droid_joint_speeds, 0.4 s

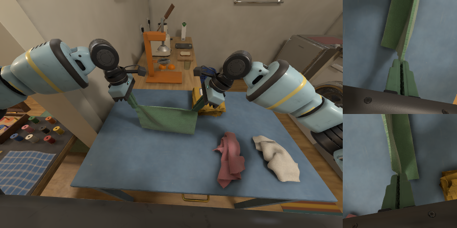R joints 99 33 -66 96 89 -84 -30, 531 -82 989, 4 42 -91, 100 -1 4, 3. L joints 115 42 -84 98 95 -86 -34, 531 178 995, 5 -18 -98, -100 0 -5, 2. Torso joints 427. Base. Head 3 48. Camera 181 4 1335, 67 3 -74, 5 -100 0

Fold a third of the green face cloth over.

[0.16, -0.04, 0.07, -0.06, -0.09, -0.03, -0.06, 1.00, 0.13, -0.02, 0.10, -0.05, -0.10, -0.01, -0.04, 1.00, 0.000, 0.000, 0.000, 0.000, 0.00, 0.00]
